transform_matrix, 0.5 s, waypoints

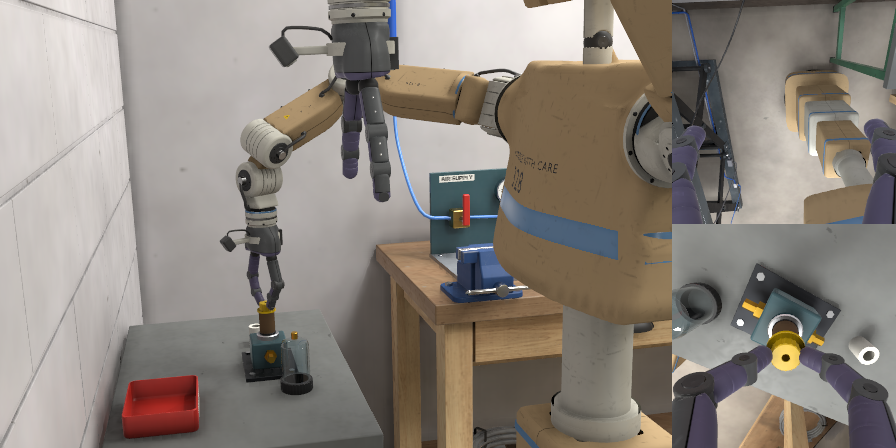R 443 -459 996, 0 0 -100, 42 -91 0, 21, tips 0 -18 145, 0 20 147. L 394 246 1334, 0 0 -100, 0 -100 0, 126, tips 0 75 146, 0 -74 147. Base. Camera 560 1031 1457, -17 -96 -21, -98 18 -4
right matrix: 0.906 0.423 0.003 0.443 0.423 -0.906 -0.001 -0.459 0.003 0.002 -1.000 0.996; gripper: 0.021; thumb: 0.000 -0.018 0.145; index: 0.000 0.020 0.147
left matrix: 1.000 0.000 -0.002 0.394 0.000 -1.000 0.002 0.246 -0.002 -0.002 -1.000 1.334; gripper: 0.126; thumb: 0.000 0.075 0.146; index: 0.000 -0.074 0.147
base: 0.000 0.000 0.000

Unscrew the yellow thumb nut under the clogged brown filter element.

right matrix: 0.902 -0.433 0.002 0.443 -0.433 -0.902 -0.001 -0.459 0.002 0.000 -1.000 0.996; gripper: 0.034; thumb: 0.000 -0.025 0.146; index: 0.000 0.025 0.146
left matrix: 1.000 0.000 -0.001 0.394 0.000 -1.000 0.001 0.246 -0.001 -0.001 -1.000 1.334
base: 0.000 0.000 0.001
